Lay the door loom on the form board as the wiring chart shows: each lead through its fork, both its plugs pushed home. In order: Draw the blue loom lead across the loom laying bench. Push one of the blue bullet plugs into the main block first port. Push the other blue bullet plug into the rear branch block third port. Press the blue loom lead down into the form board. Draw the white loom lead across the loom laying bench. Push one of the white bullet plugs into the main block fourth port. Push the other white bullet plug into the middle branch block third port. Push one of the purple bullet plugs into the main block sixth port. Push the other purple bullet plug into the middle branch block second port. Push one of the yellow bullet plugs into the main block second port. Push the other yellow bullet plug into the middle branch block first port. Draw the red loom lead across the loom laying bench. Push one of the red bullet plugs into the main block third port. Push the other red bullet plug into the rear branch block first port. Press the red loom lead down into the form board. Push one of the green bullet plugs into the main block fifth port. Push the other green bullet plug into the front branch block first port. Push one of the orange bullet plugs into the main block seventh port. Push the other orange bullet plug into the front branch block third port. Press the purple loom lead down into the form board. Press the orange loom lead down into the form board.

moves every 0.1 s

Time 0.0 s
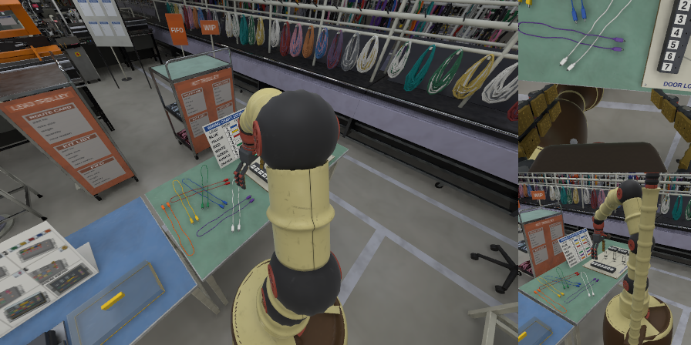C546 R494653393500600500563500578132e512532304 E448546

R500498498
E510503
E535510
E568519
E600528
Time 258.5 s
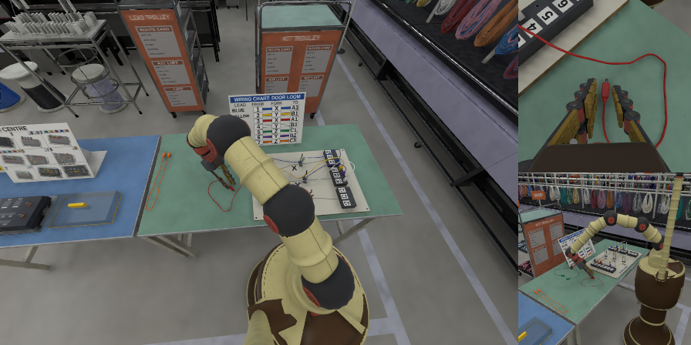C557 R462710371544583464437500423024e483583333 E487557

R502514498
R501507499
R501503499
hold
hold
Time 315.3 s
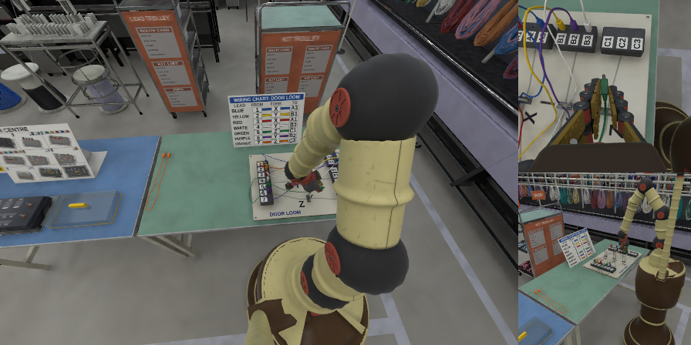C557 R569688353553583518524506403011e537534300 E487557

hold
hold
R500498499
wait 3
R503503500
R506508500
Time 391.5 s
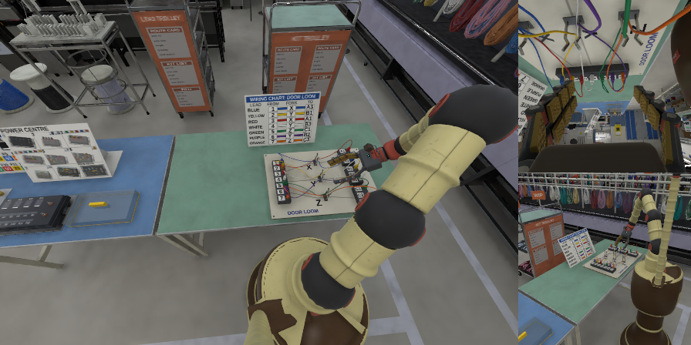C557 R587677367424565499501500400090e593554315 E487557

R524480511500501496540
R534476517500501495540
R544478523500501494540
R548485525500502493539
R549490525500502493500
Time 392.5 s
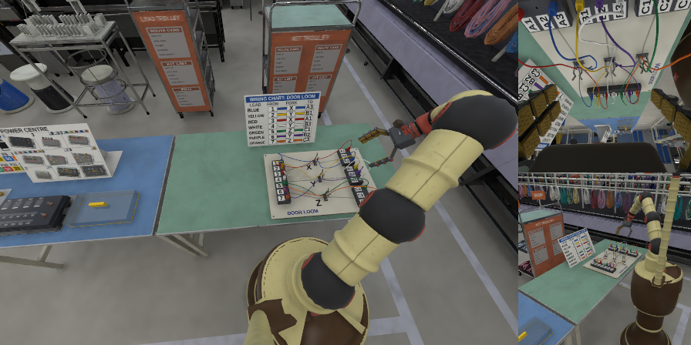C557 R621666384436576502497500400132e601561318 E487557

hold
hold
hold
hold
hold
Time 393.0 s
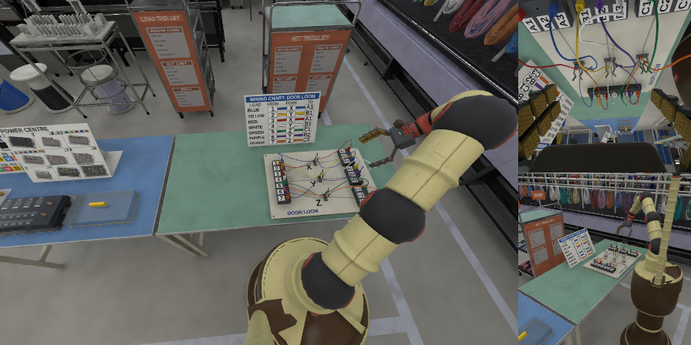C557 R621666384436577502497500400132e601561318 E487557

R499498499
hold
hold
hold
hold
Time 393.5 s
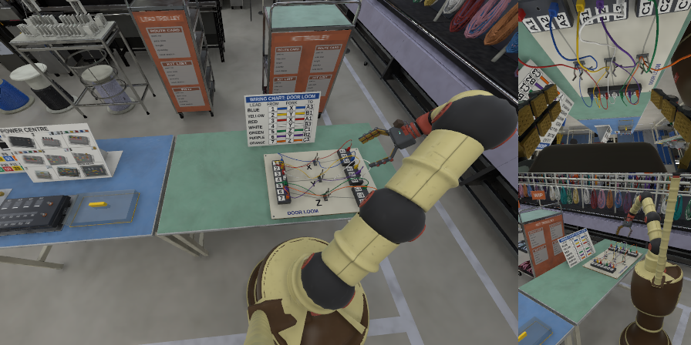C557 R621666384436577502497500400131e601561318 E487557

done
